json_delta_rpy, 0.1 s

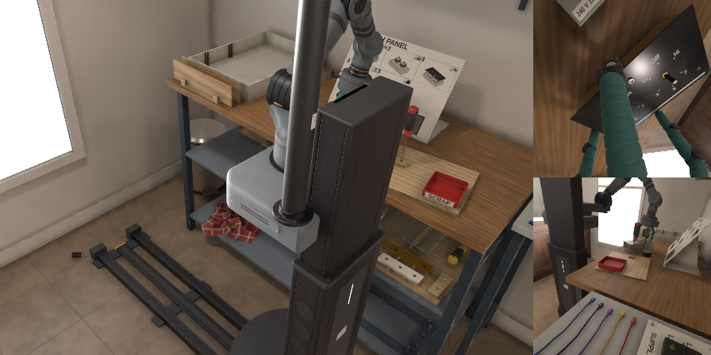R 227 -434 906, 10 14 -98, -80 60 0, 126. Base. Camera -528 802 1745, 52 -60 -60, -73 -68 5

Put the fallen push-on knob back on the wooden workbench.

{"arm": {"position": {"x": -3.3, "y": -0.6, "z": -3.5}, "grip": 0.92}}
